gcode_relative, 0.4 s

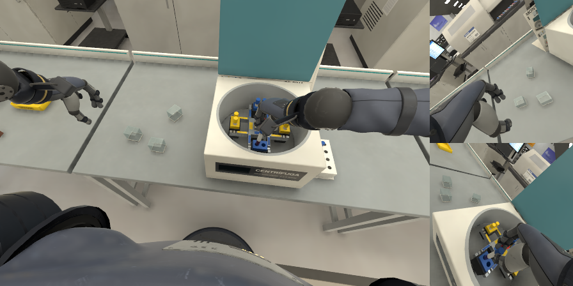R 454 -58 233, 2 2 -100, 83 56 3, 8, tips 15 35 123, 23 58 125, 6 59 125, -10 43 56, -22 42 51. L 380 420 279, 0 0 -100, -99 -15 0, 44, tips 15 -17 124, 24 -76 126, 7 -76 125, -10 -40 66, -21 -39 59. Base. Camera 117 15 665, 51 11 -85, 21 -98 0

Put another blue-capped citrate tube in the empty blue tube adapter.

T1 G91 G1 X0.0 Y0.3 Z-9.6 A0.0 B0.0 C0.0 S0.0
T2 G91 G1 X0.0 Y0.0 Z0.0 A0.0 B0.0 C0.0 S43.4
